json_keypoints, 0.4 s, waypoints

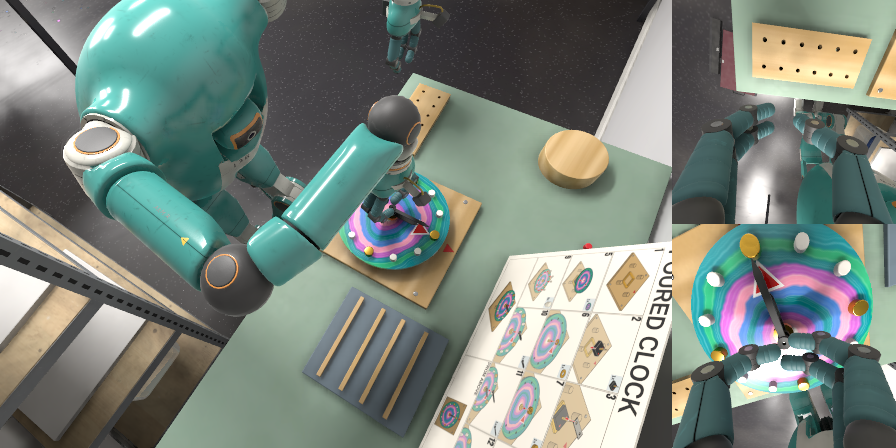R 500 -36 919, 2 -4 -100, -37 -93 2, 3, tips 0 -12 130, 12 12 131, -12 3 128. L 389 265 972, 0 0 -100, -1 -100 0, 20, tips 0 19 145, 12 -18 147, -12 -18 147. Base. Camera 625 -363 1594, -27 33 -90, 89 45 -10
{"right": {"points": [497.7, -31.8, 1039.1, 504.4, -25.6, 918.9, 496.1, -46.5, 919.5], "thumb": [0.0, -11.7, 129.9], "index": [11.5, 12.4, 131.4], "middle": [-11.5, 3.3, 128.0]}, "left": {"points": [389.9, 264.9, 1092.2, 389.3, 244.8, 972.3, 389.6, 284.7, 972.2], "thumb": [0.0, 18.9, 145.3], "index": [11.5, -17.8, 146.8], "middle": [-11.5, -18.3, 146.7]}, "base": [0.0, 0.0, 0.000]}

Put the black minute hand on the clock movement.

{"right": {"points": [497.8, -31.9, 1033.3, 504.1, -26.8, 913.1, 496.7, -45.4, 913.6], "thumb": [0.0, -6.5, 125.9], "index": [11.5, 3.4, 126.5], "middle": [-11.5, 3.9, 128.2]}, "left": {"points": [389.8, 265.1, 1092.3, 389.3, 244.9, 972.3, 389.6, 284.9, 972.3], "thumb": [0.0, 19.6, 145.9], "middle": [-11.5, -18.4, 146.6]}}
